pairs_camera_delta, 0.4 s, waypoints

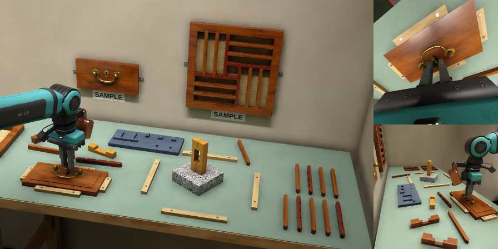R -380 124 1585, -5 88 46, -90 -24 36, 16. Camera 1777, 5 -89 -46

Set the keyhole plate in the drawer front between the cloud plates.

position x=-1 y=+16 z=+8 grip=-15
